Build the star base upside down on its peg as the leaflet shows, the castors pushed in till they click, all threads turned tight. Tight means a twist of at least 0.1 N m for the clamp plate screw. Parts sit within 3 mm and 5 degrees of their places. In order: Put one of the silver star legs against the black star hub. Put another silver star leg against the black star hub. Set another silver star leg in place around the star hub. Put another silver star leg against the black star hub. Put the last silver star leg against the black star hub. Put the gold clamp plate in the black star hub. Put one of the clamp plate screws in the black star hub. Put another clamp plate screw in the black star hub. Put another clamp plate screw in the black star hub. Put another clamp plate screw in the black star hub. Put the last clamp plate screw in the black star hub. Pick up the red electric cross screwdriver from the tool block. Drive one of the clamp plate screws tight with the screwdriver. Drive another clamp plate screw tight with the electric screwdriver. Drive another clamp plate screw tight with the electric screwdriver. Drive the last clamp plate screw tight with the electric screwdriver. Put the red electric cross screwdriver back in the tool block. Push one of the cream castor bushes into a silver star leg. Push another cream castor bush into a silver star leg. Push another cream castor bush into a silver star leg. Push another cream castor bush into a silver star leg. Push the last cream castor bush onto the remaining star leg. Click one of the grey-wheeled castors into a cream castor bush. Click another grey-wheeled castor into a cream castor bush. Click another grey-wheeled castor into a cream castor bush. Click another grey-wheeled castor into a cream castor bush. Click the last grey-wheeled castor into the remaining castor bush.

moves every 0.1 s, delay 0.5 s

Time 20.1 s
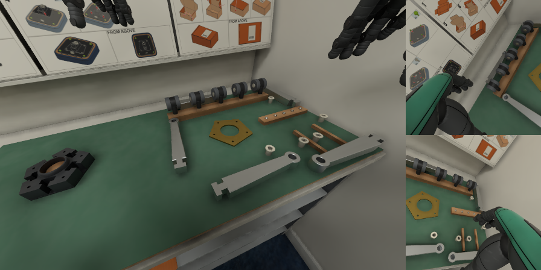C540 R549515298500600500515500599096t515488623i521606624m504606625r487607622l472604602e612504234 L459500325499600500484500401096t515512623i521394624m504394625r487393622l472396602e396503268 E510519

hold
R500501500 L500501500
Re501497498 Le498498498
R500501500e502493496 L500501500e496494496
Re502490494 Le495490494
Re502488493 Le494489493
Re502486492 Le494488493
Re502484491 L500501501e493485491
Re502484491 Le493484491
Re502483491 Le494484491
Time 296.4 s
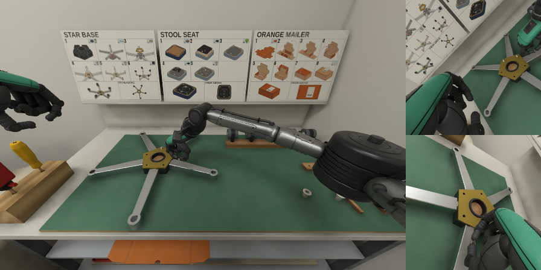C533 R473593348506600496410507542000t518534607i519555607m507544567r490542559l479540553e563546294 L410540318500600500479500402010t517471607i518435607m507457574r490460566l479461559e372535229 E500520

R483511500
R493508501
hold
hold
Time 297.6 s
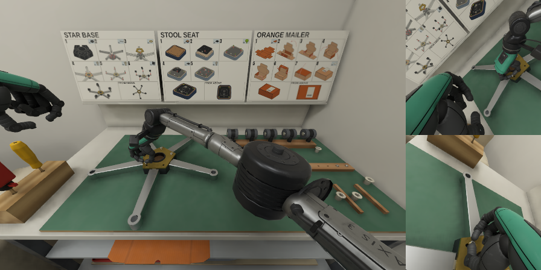C533 R442596347507600498404507526000t518534607i519555607m507544565r490543558l478541552e525547288 L410540318500600500479500402010t517471607i518435607m507457574r490460566l479461559e372535229 E500520

hold
hold
R501498500
R500496500
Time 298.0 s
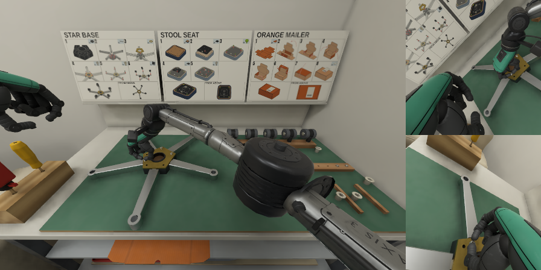C533 R442593347507600498404507526000t518534607i519555607m507544565r490543558l478541552e525545288 L410540318500600500479500402010t517471607i518435607m507457574r490460566l479461559e372535229 E500520

R500493500
R500493499
R500494500t500505497i500497499
R500495500
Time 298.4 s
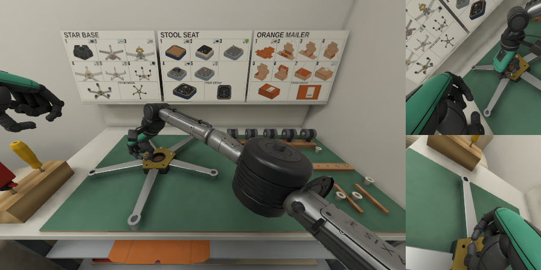C533 R442593347507600498404507526000t518534607i519555607m507544565r490543558l478541552e525545288 L410540318500600500479500402010t517471607i518435607m507457574r490460566l479461559e372535229 E500520

hold
hold
hold
R502499499
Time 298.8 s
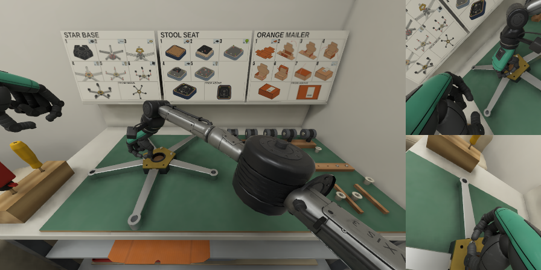C533 R442590347507600498404507526000t518534607i519555607m507544565r490543558l478541552e525544288 L410540318500600500479500402010t517471607i518435607m507457574r490460566l479461559e372535229 E500520

R504499497 B502502500
R506500494 B505505500
R507501493e521500508 B508507500
R507501493 B508508500
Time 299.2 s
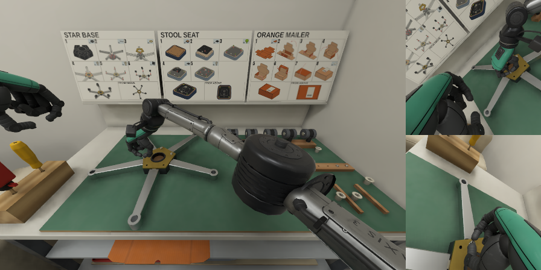C533 R442589347507600498404507526000t518535607i519555608m507544565r490543558l478541552e525543288 L410540318500600500479500402010t517471607i518435607m507457574r490460566l479461559e372535229 E500520

R507500493 B508508500
R507498493 B507507500
R505498494 B505505500
R503500497
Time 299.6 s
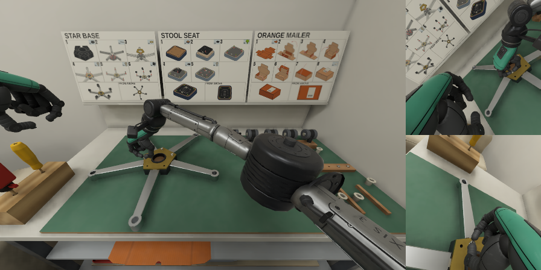C533 R444589346507600498404507526000t518535607i519555608m507544565r490543558l478541552e529544290 L410540318500600500479500402010t517471607i518435607m507457574r490460566l479461559e372535229 E500520

hold
hold
hold
hold
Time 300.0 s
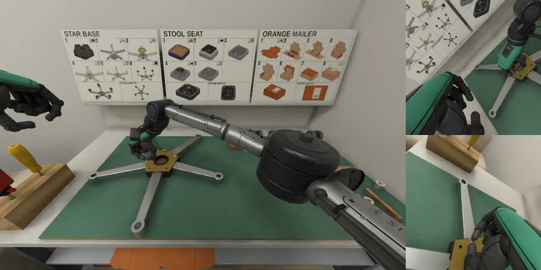C533 R447589343507600498404507526000t518535607i519555608m507544565r490543558l478541552e537544292 L410540317500600500479500402010t517471607i518435607m507457574r490460566l479461559e372535229 E500520

hold
B502508500
B506521500
B508530499
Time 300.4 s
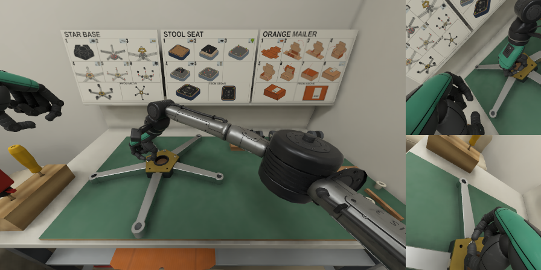C533 R447589342507600498404507526000t518535607i519555608m507544565r490543558l478541552e538544293 L410540317500600500479500402010t517471607i518435607m507457574r490460566l479461559e372535229 E500520

B508528500
B505517500
hold
hold
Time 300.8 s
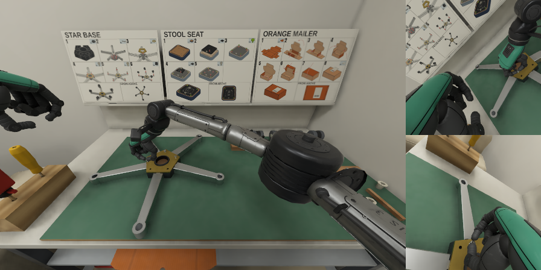C533 R447589342506600498404506526000t518535607i519555608m507544565r490543558l478541552e537544293 L410539318499600500479500402010t517471607i518435607m507457574r490460566l479461559e371535229 E500520

hold
hold
hold
hold
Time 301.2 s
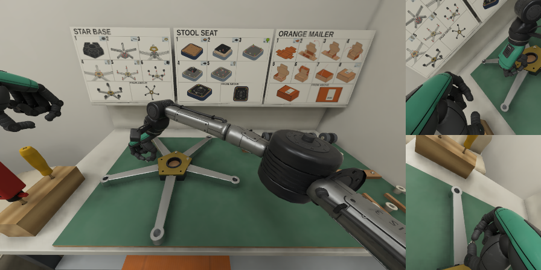C533 R448590342508600498404508525000t518535607i519555608m507544565r490543558l478541552e540544292 L410541317501600499479500402010t517471607i518435607m507457574r490460566l479461559e374535228 E500520

hold
hold
hold
R506504498498500497500
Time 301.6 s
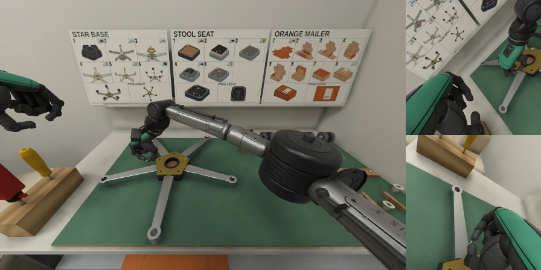C533 R447589342507600498404507526000t518535607i519555608m507544565r490543558l478541552e538544293 L410540317500600500479500402010t517471607i518435607m507457574r490460566l479461559e372535229 E500520

R513509496496500493500
R518512494494501491500
R520513493493501490500
R519512495494500491500
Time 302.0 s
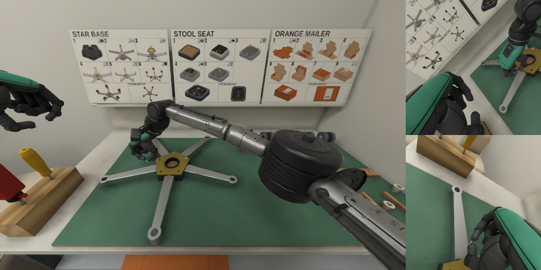C533 R447589342507600498404507526000t518535607i519555608m507544565r490543558l478541552e537544293 L410540317500600500479500402010t517471607i518435607m507457574r490460566l479461559e371535229 E500520

R514509496495500493500
R508505497497500495500
R502501498499500498500
hold
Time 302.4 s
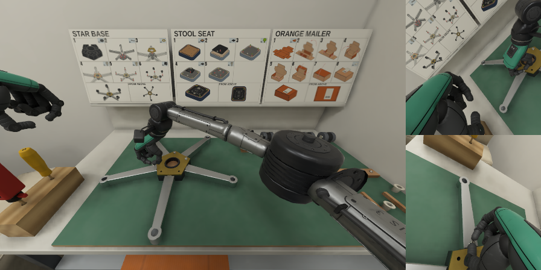C533 R454593340517598491405518526000t518535607i519555608m507544565r490543558l478541552e538544293 L410540317500600500479500402010t517471607i518435607m507457574r490460566l479461559e372535229 E500520

R500499500
hold
hold
R500501500
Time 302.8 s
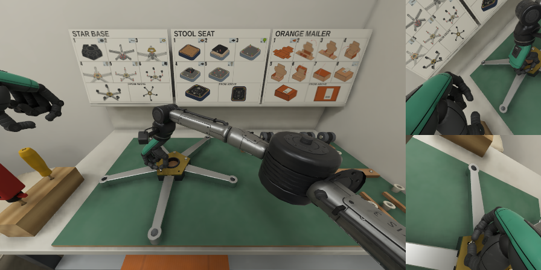C533 R459597338526596486407529524000t518535607i519555608m507544565r490543558l478541552e538545293 L410540317500600500479500402010t517471607i518435607m507457574r490460566l479461559e372535229 E500520

R500503500
R500504500
R500503500
R500502499
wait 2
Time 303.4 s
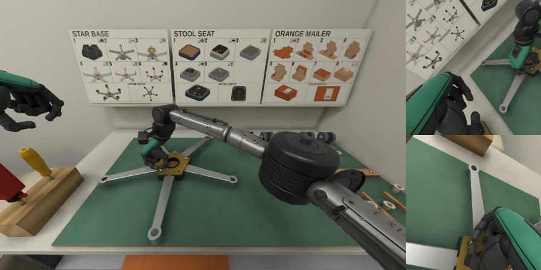C533 R459597338525596486407528524000t518535607i519555608m507544565r490543558l478541552e538545293 L410540317500600500479500402010t517471607i518435607m507457574r490460566l479461559e372535229 E500520

R500499500
hold
hold
R499499500
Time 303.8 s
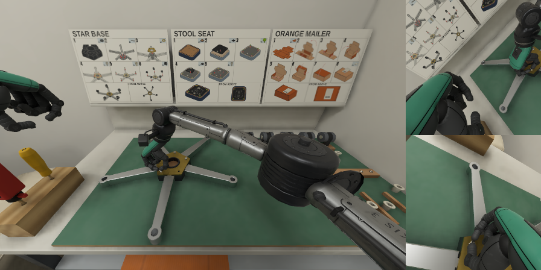C533 R459598338526596486407529524000t518534607i519555607m507544565r490543558l478541552e537546292 L410540317500600500479500402010t517471607i518435607m507457574r490460566l479461559e372535229 E500520

hold
hold
R500499500
hold
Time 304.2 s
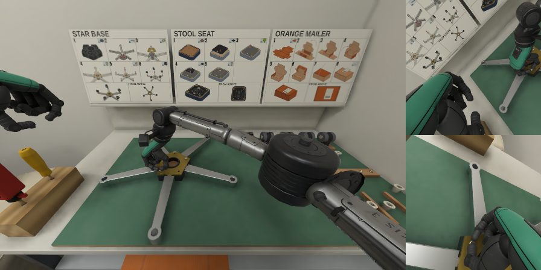C533 R459598338525596486407528524000t518534607i519555607m507544565r490543558l478541552e538546293 L410540317500600500479500402010t517471607i518435607m507457574r490460566l479461559e372535229 E500520

hold
R500501500
R500503499
hold
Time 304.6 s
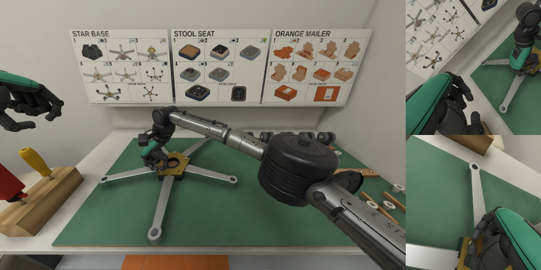C533 R459598338525596486407528524000t518534607i519555608m507544565r490543558l478541552e537546292 L410540317500600500479500402010t517471607i518435607m507457574r490460566l479461559e372535229 E500520

hold
Rt500503498
Rt500501500i500499500
Rt500499500i500501500
R500500500i500502500
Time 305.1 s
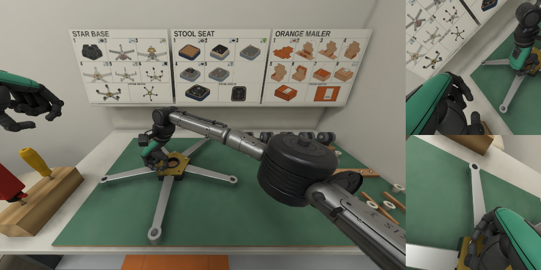C533 R459599338525596486407528524000t518534607i519555608m507544565r490543558l478541552e537546292 L410540317500600500479500402010t517471607i518435607m507457574r490460566l479461559e372535229 E500520

Rt500498499i499503500
Rt500497500i499503500
Rt500494500i499508500m500500502r500499501l500500501
Rt500496500i499508500m500499505r500500502
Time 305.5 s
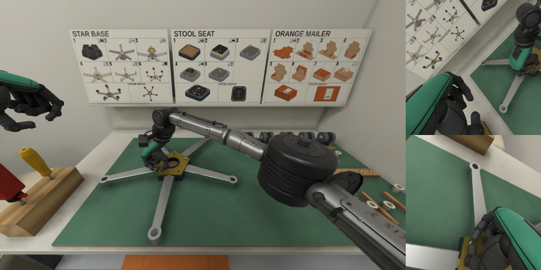C533 R459599338526596486407529524001t518534607i519554607m507544565r490543558l478541552e537546292 L410540317500600500479500402010t517471607i518435607m507457574r490460566l479461559e372535229 E500520

Rt500498499m500500506r500497504l501497503
Rm500500506r500497504l501498504
Rt500501500m500500505r500498504l500499503
Rl500500502
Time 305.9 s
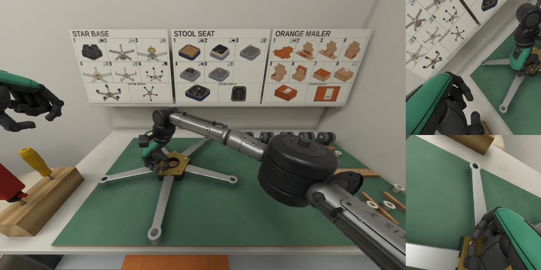C533 R459599338525596486407528524004t518532607i518557608m507544565r490543558l478541552e537546292 L410540317500600500479500402010t517471607i518435607m507457574r490460566l479461559e372535229 E500520

R500499500r500500502l500500502
R500495500r500500502
R500490500l500500502
R500484500r500501501
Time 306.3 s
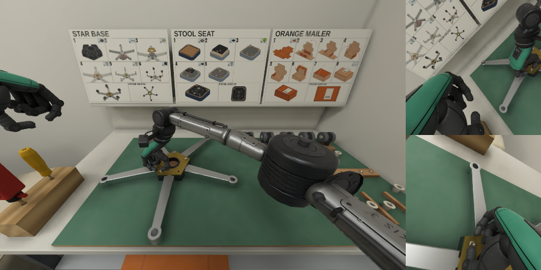C533 R459599338525596486407528524011t518528606i517565608m507544571r490540562l479539555e537546292 L410540317500600500479500402010t517471607i518435607m507457574r490460566l479461559e372535229 E500520

R500482500r500501501
R500487499
hold
hold
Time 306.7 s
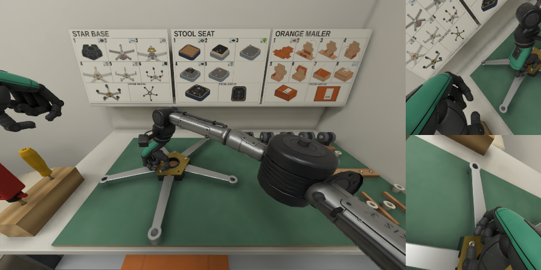C533 R459598338525596486407528524011t518529607i517565608m507543574r490539565l478539558e537546292 L410540317500600500479500402010t517471607i518435607m507457574r490460566l479461559e372535229 E500520

hold
R500500500
R503500500
R516500500501504500500e522497505
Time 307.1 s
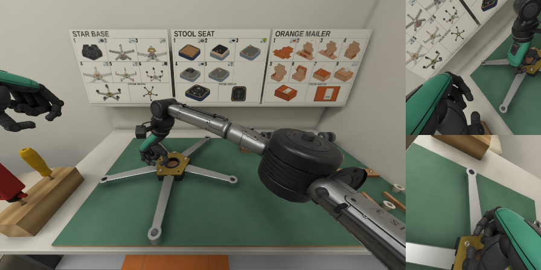C533 R459592338525596486407528524010t518529607i517565608m507543574r490540566l478539559e537543293 L410540317500600500479500402010t517471607i518435607m507457574r490460566l479461559e372535229 E500520

R533501501501507500500e542498507
R546501501501509501500e554500505
R552501501501511501500e558501500
R554501501502512501500e558500495
R554502501502512500500e554500491
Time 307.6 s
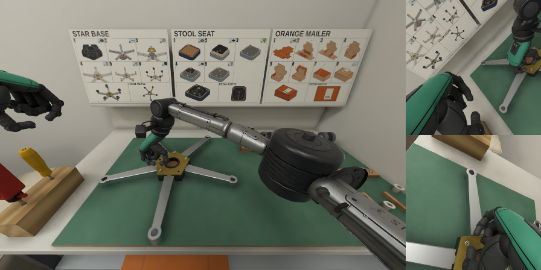C533 R459592338526596486407528524010t518529607i517565608m507543574r490540566l478539559e538543293 L410540317500600500479500402010t517471607i518435607m507457574r490460566l479461559e372535229 E500520

R554501501501512500500e550500488
R554501501501511500500e547500485
R555501501501511500500e544500482
R554501501502511500500e542500479
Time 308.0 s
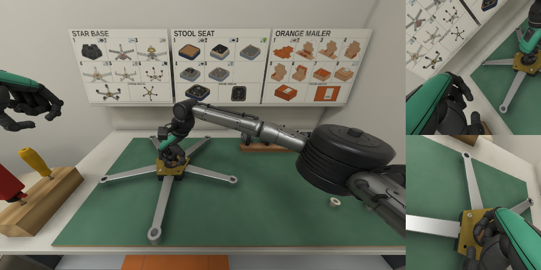C533 R477592339523596485411527537010t518529607i517565608m507543574r490540566l478539559e559543294 L410540317500600500479500402010t517471607i518435607m507457574r490460566l479461559e372535229 E500520

R554501501502512500500e539500477
R554502501501512500500e536500475
R554501501501511500500
R554501501502511500500
